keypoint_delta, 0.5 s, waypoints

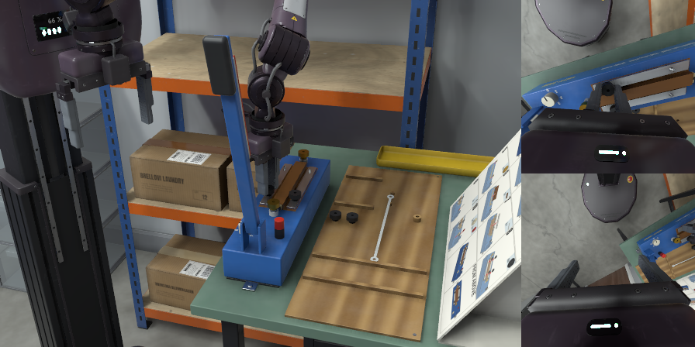R -232 352 843, 0 100 0, 72 0 69, 110. L -4 586 1074, -1 100 0, 63 0 77, 22. Base. Camera 676, -1 46 89, 100 3 0

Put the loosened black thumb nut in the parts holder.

R500500500500500500500500500 L499498500484500498520500501 B500500500
